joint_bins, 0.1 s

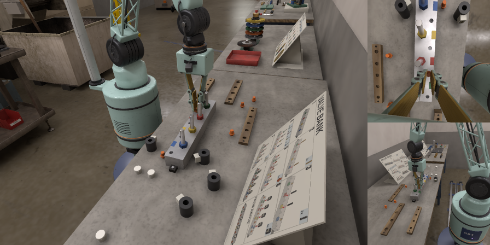R joints 108 19 141 0 19 76, -116 -434 77, 0 0 -100, 7 100 0, 13. Torso joints 37. Base. Camera -866 -736 582, 73 36 -59, 40 -91 -7

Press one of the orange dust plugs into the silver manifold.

128 128 128 128 127 129 49 128 128 128 128
